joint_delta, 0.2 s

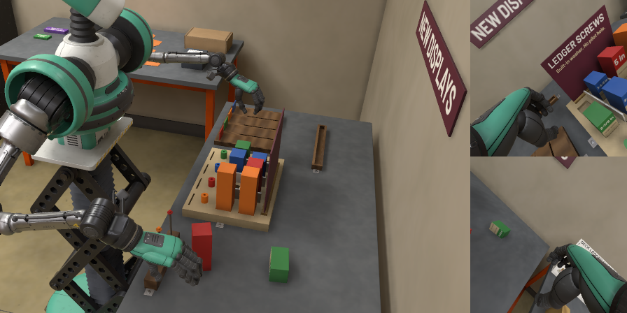R joints -30 44 38 123 66 -57 -13, 397 -416 1019, 24 4 -97, 95 20 24, 69, tips 15 5 125, 21 88 126, 4 89 125, -13 90 122, -27 90 109. L joints -36 49 36 116 72 -46 -18, 398 437 981, 24 -5 -97, -95 20 -24, 28, tips 15 -25 124, 21 -68 125, 4 -68 125, -12 -69 122, -28 -71 110. Torso joints 361. Base. Camera 635 -1077 1804, -15 81 -56, 97 22 5

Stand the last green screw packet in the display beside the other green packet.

R500469416510418554525499i500500500m500500500r500500500l500501500 L500500500500500500501499t501500500i500500500m500500500r500500500l500500500 B500500500
